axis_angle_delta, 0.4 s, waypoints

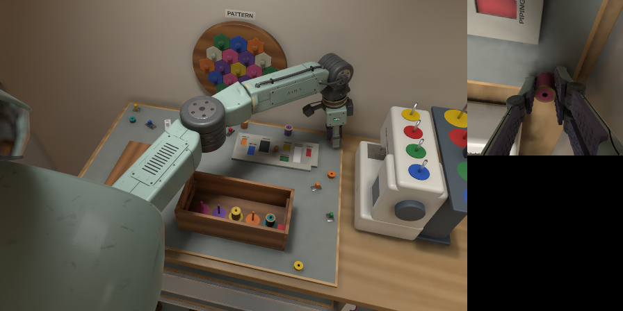R 836 -404 37, 4 -21 -98, 98 18 1, 22. Base. Camera 70 -277 788, 64 15 -76, 23 -97 0

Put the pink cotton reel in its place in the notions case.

position: -1.9 2.0 4.5; rotation: 0.00 -0.01 -1.00 9.9; gripper: 1.3
base: 0.0 0.0 0.0
